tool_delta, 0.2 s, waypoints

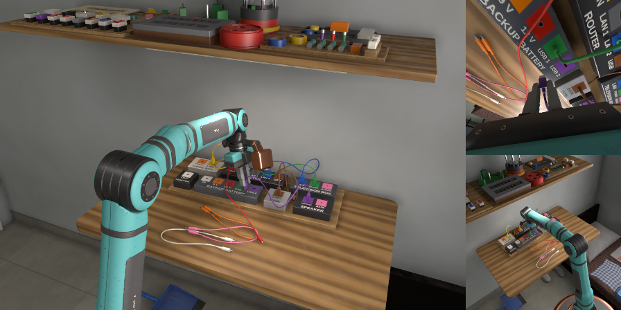R 47 759 1195, 19 96 -19, 69 1 73, 15. Base. Camera 864, 0 48 88, 100 -1 0

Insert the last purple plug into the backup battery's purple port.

R499509497485502447491 B500500500
